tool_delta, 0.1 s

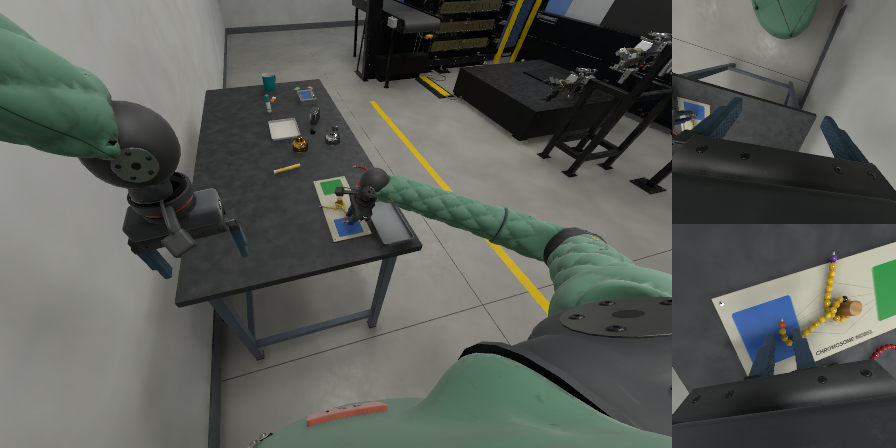R 52 680 635, -29 94 20, -16 -25 95, 24. L -215 357 241, 0 100 0, -94 0 -34, 110. Camera 1567, 0 75 67, 100 0 0

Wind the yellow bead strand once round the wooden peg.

R505504466500500500523 L500500500500500500500
